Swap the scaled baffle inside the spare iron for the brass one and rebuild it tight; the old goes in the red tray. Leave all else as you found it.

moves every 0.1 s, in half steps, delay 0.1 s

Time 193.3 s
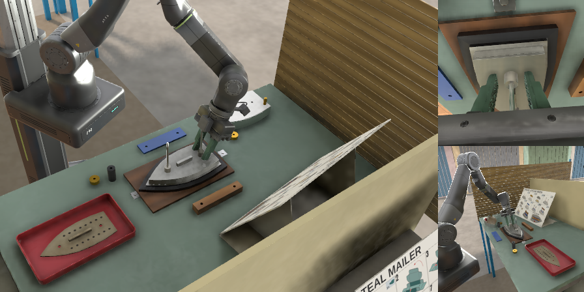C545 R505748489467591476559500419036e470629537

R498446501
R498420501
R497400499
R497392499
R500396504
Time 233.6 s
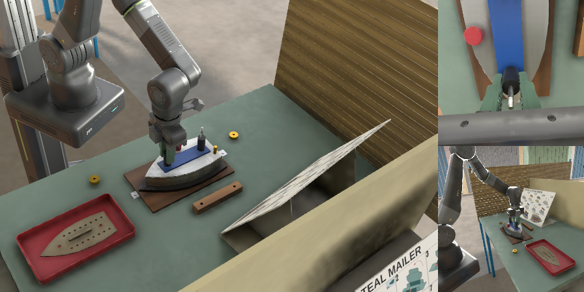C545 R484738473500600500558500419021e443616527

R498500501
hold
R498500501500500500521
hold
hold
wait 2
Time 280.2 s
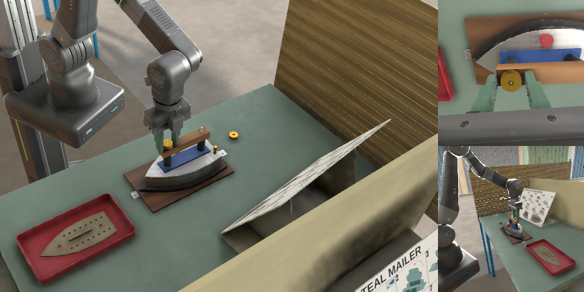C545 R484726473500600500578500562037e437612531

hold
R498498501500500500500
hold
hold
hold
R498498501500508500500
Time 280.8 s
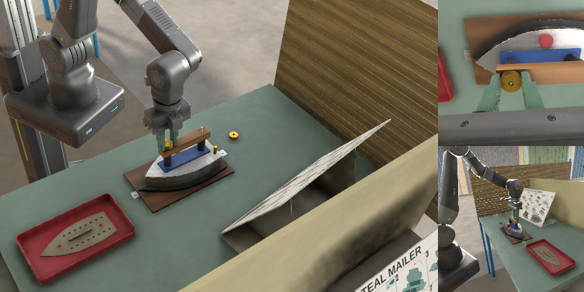C545 R484726473500600500579500562027e437612531

R498498501500546500500
R498498501500588500500
R498498501500608500500
R498498501500610500500
R498498501500612500500
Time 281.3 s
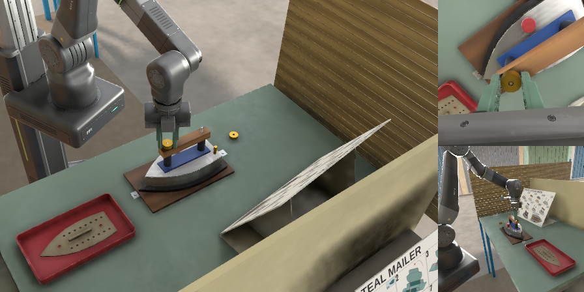C545 R484726473500600500600500492027e437612531

R498500501500608500500
R498500501500580500500
R498498501500552500500
R498498501500540500500
R498498501500538500500
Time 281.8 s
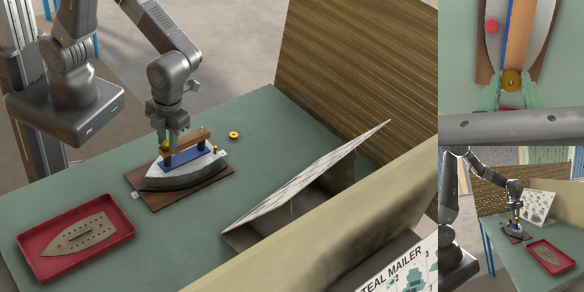C545 R484726473500600500572500431027e437612531

R498498501500538500500
R498500501500542500500
R498500501500568500500
R498500501500596500500
R498500501500608500500
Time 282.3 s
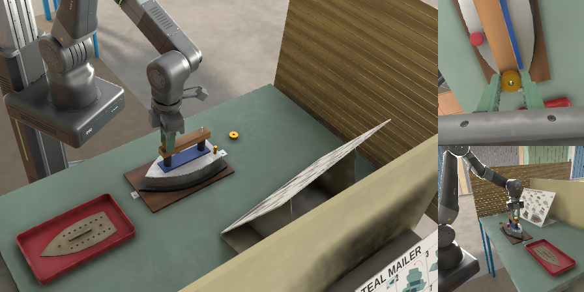C545 R484726473500600500523500403027e437612531

R498500501500604500500
R498500501500574500500
R498500501500542500500
R498500501500526500500
R498500501500522500500
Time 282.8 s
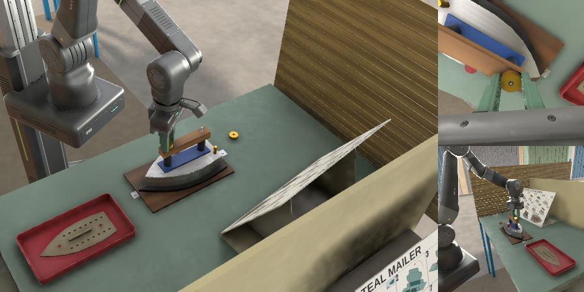C545 R484726473500600500464500407027e437612531

R498500501500520500500
R498500501500524500500
R498500501500540500500
R498500501500554500500
R498498501500562500500
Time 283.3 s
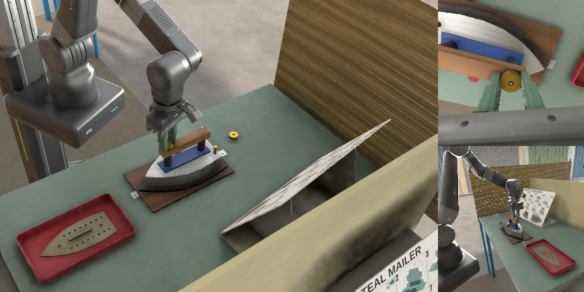C545 R484726473500600500436500423027e437612531

R498498501500564500500
R498498501500564500500
R498498501500562500500
R498498501500562500500
R498498501500564500500
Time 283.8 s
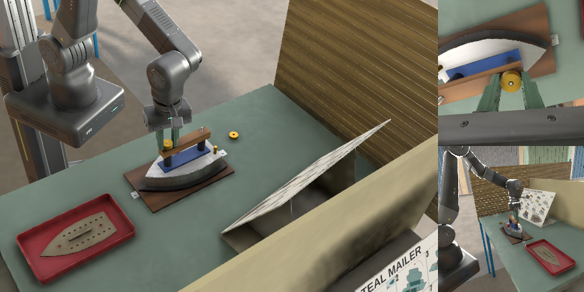C545 R484726473500600500404500471027e437612531

R498498501500564500500
R498498501500562500500
R498498501500548500500
R498498501500530500500
R498498501500522500500
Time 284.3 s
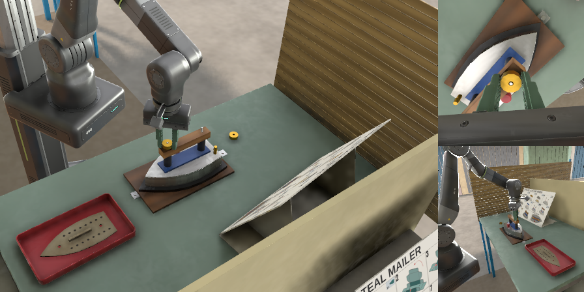C545 R484726473500600500401500517027e437612531

R498498501500522500500
R498498501500522500500
R498498501500526500500
R498498501500540500500
R498498501500556500500
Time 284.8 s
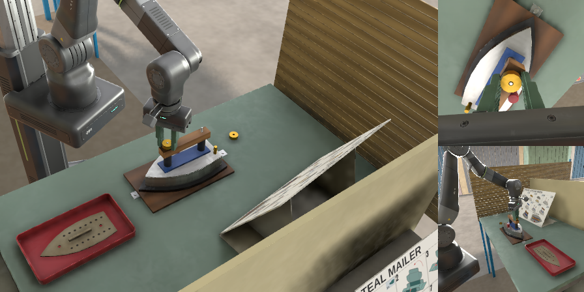C545 R484726473500600500409500541027e437612531

R498498501500564500500
R498498501500562500500
R498498501500546500500
R498498501500532500500
R498498501500496500500
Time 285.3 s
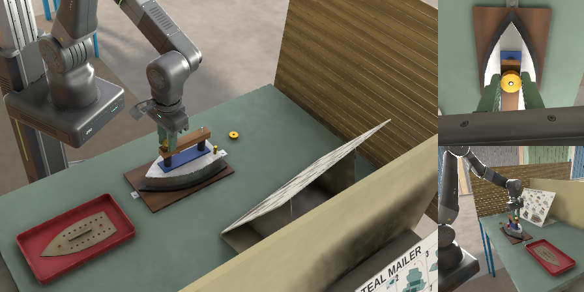C545 R484726473500600500436500577027e437612531

hold
hold
hold
hold
R498498501500500500513
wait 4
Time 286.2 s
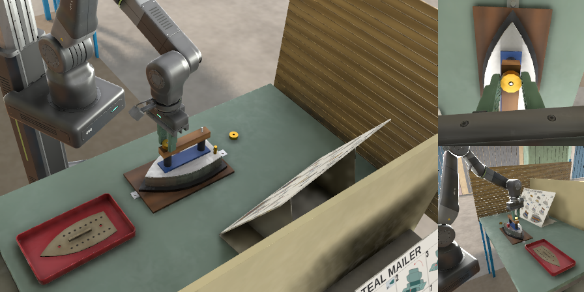C545 R484726473500600500432500573033e437612531

hold
R499496503
R499474503
R502450504500496500500
R520444521500470500500
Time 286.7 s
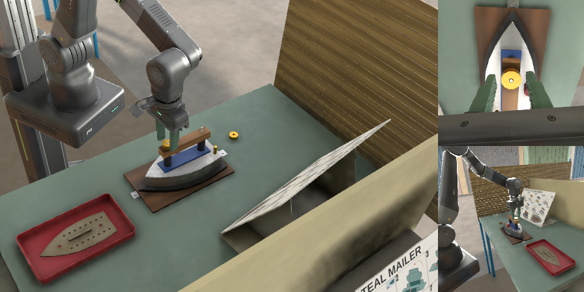C545 R484721473500600500431500572040e435611533

R542452543500442500500
R559470559500428500500
R566486564500424500500
R569496565500424500500
R567500566500426500500
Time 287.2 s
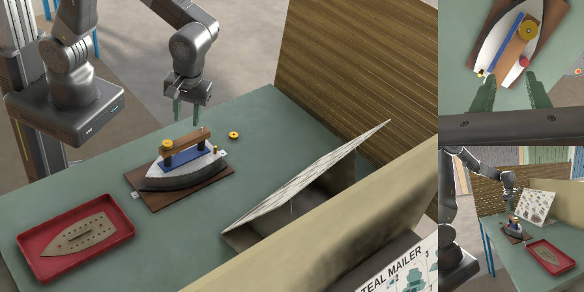C545 R499714488500600500401500517040e437610540

R567506566502426499500
R566514564502424499500
R563528562500424500500
R560540556499426498500
R553556551502426499500
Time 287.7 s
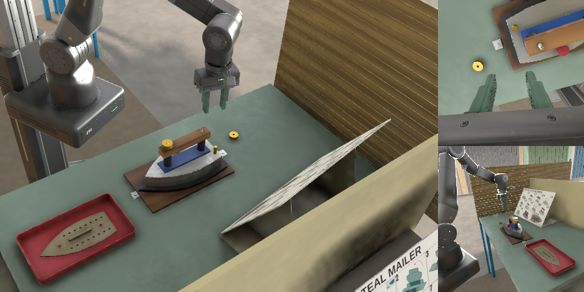C545 R517720505499600499414499449040e447614544

R545566546502426499500
R540574540502426499500
R535576536499424498500
R533576532499424498500
R530572530502424499500
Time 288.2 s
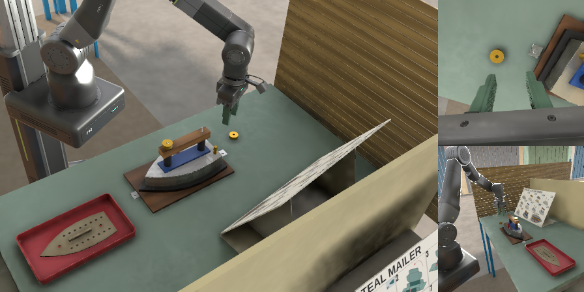C545 R528740516500600500468499405040e463622546

R520560521502426499500
R510542510499430498500
R503520505499452498500
hold
hold
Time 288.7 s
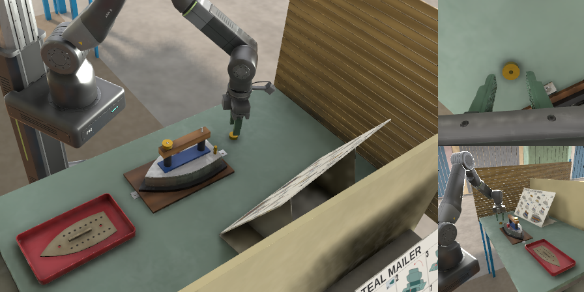C545 R531750519500600500517500401040e470627546

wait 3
R497498499
hold
R497498499
hold
hold
R497518499
R497536499
R498540501
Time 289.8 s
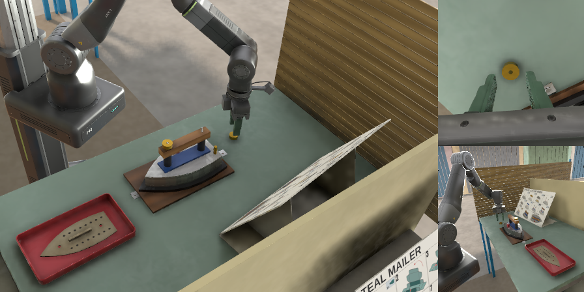C545 R531752519500600500516500401040e472629546

R498534501
R498520501
hold
hold
R497498499500500500460
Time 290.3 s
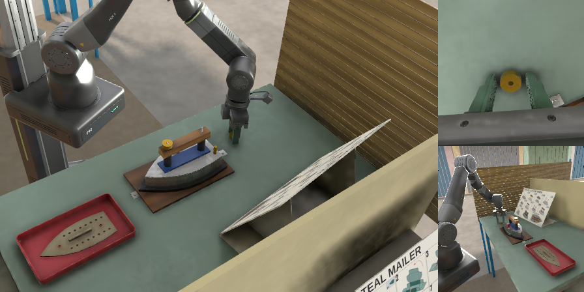C545 R531758519500600500516500401040e475631545

hold
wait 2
R498498501
hold
R498494501
R498482501
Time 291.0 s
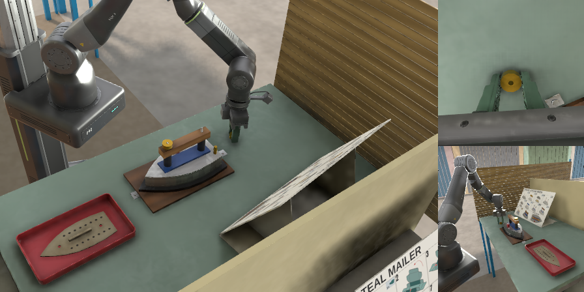C545 R531758519500600500516500401027e474631545

R496466497500494500500
R489440488500468500500
R479418477500440500500
R469408467500426500500
R462410459500424500500
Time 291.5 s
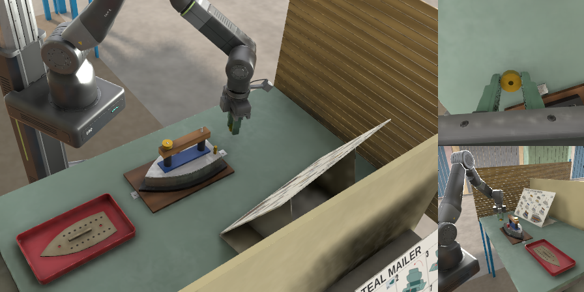C545 R528744515500600500545500411027e464622545

R458412457500424500500
R457414455500424500500
R456416451500422500500
R452424449499422503500
R445442441498424501500
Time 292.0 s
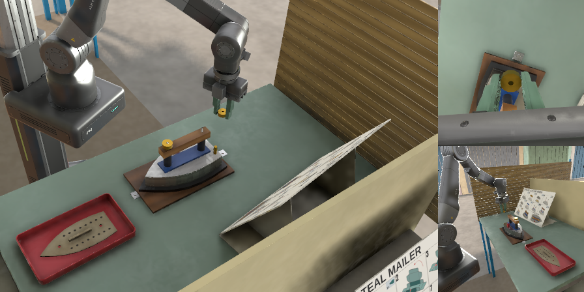C545 R518721503501600500593500463027e447614542

R443466436500424500500
R451504447500422500500
R467534463498428501500
R484534483498454501500
R494516497
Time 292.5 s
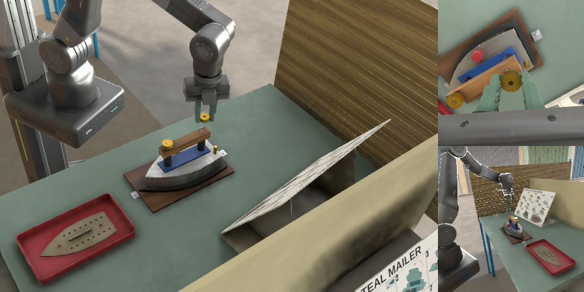C545 R506720489500600500596500529027e444613538

R496504502
hold
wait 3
R499500503
hold
R499498503
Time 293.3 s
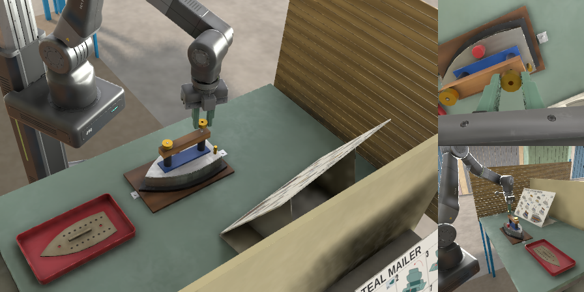C545 R506721489500600500595500532027e444613538

hold
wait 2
R498502501
R498506501
R498508501
R496510502
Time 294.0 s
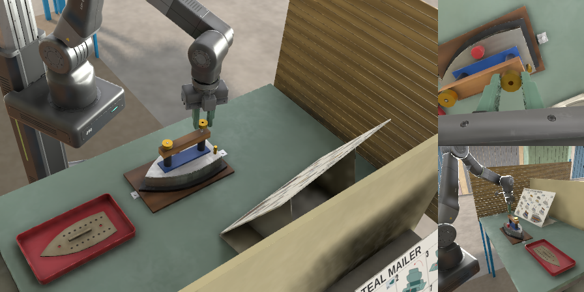C545 R506722489500600500595500532027e445614538

R496510502
R498510501
R498508501
R498506501
hold
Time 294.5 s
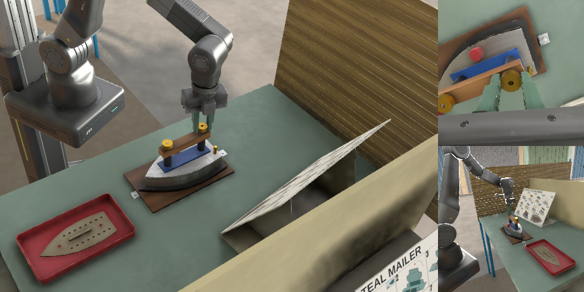C545 R506725489500600500595500532027e446614537

R498502501
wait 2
R498502501500544500500
R498502501500590500500
R498502501500608500500
R498502501500608500500
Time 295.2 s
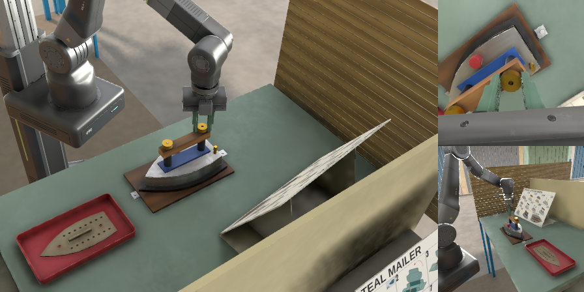C545 R506725489500600500600500490027e446614537

R498502501500608500500
R498502501500610500500
R498502501500610500500
R500502500500610500500
R500502500500610500500
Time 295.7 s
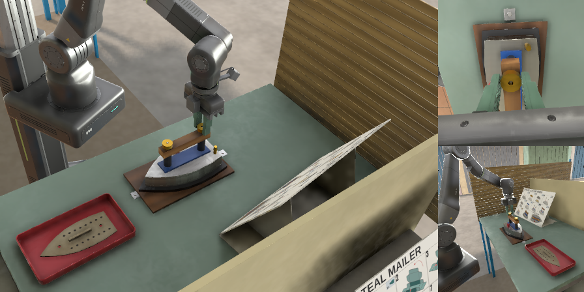C545 R506725489500600500545500411027e446614537

R500502500500610500500
R500502500500610500500
R500502500500610500500
R500502500500610500500
R500502500500608500500
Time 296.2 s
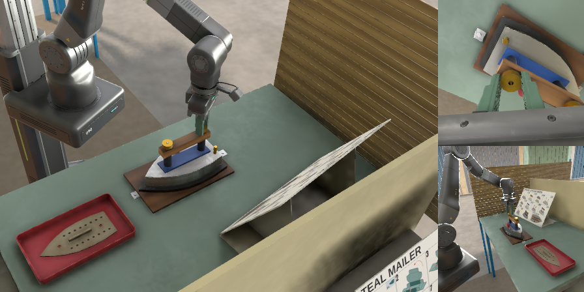C545 R506725490500600500448500415027e446614537

R500502500500608500500
R500502500500610500500
R499502498500610500500
R499502498500610500500
R499502498500610500500
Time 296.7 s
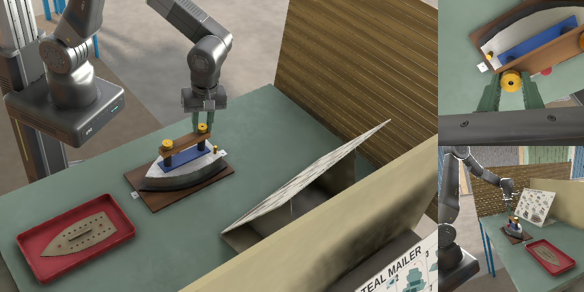C545 R506725490500600500400500498027e446614537

R499502498500610500500
R497502499500610500500
R497502499500610500500
R497502499500610500500
R497502499500608500500
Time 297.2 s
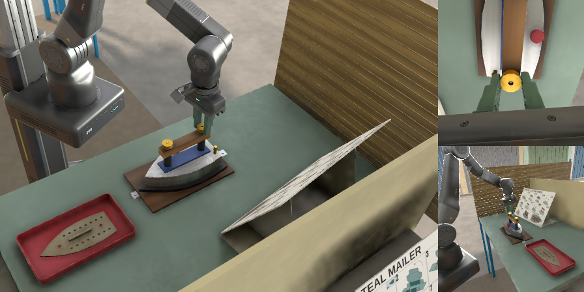C545 R506725490500600500446500584027e446614537

R497502499500608500500
R497502499500602500500
R498502501500566500500
hold
hold
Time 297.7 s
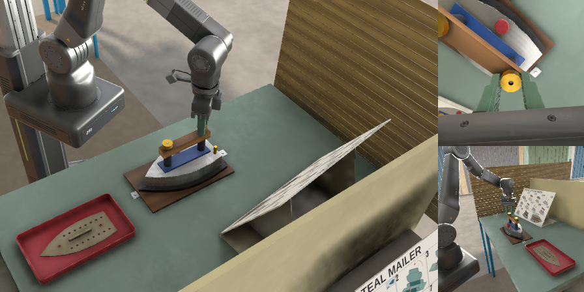C545 R506725489500600500521500598027e446614537

R497502499500502500500
hold
hold
R498498501
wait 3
R498498501500500500510
hold
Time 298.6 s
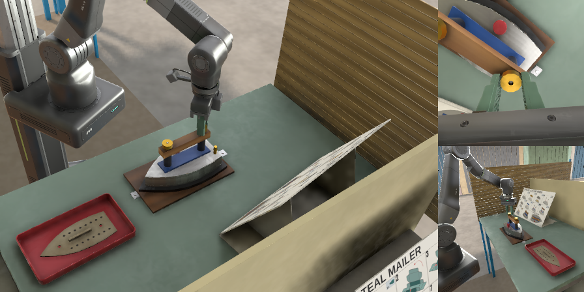C545 R506725489500600500522500598027e446614537

hold
hold
R498500501500496500500
R498500501500462500500
R498502501500420500500
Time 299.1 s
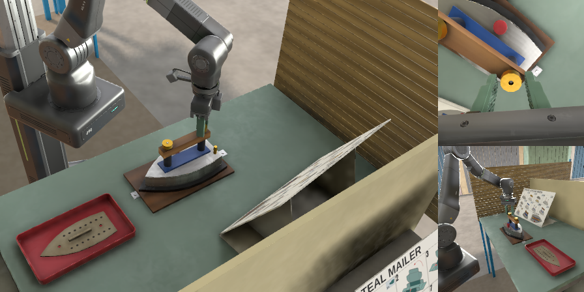C545 R506725489500600500517500599037e446614537

R496502502500396500500
R496500502500390500500
R498498501500388500500
R498498501500388500500
R498498501500390500500
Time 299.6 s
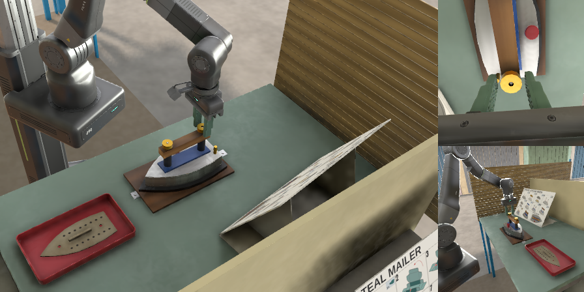C545 R506726489500600500428500570037e446614537

R498498501500390500500
R498498501500388500500
R498498501500388500500
R498498501500390500500
R498498501500390500500
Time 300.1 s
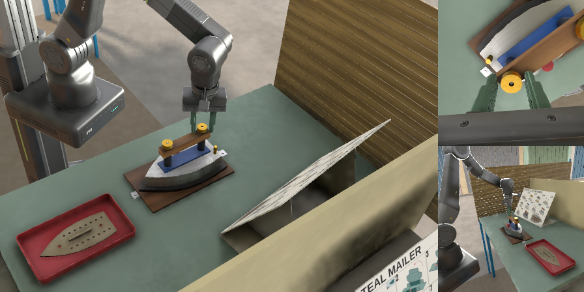C545 R506725489500600500404500473037e446614537

R498498501500388500500
R498498501500388500500
R498498501500390500500
R496498502500390500500
R496498502500388500500
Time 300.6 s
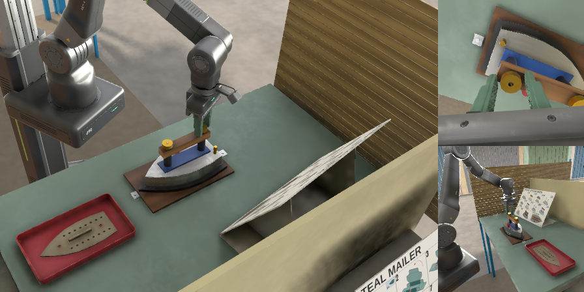C545 R506725489500600500474500404037e446614537

R498498501500388500500
R498498501500390500500
R498498501500390500500
R498498501499388498500
R498498501499388498500
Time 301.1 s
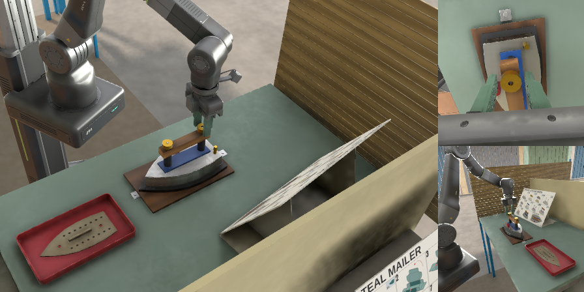C545 R506725489500600501570501428037e446614537

R498498501500390500500
R498498501498390501500
R498498501499388498500
R498498501500388500500
R498498501500390500500
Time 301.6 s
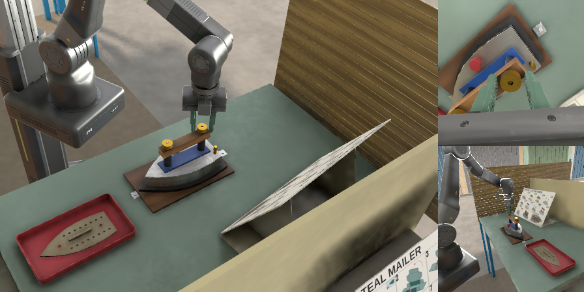C545 R506725489500600500597500524037e446614537

R499498503500392500500
R498498501500426500500
R498498501500470500500
hold
hold
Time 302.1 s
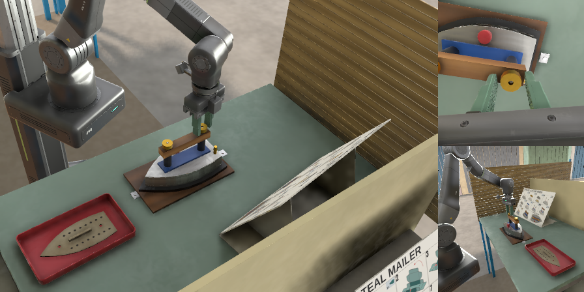C545 R506725489499600500563500578037e446614537

R498500501499500498463
hold
hold
hold
hold
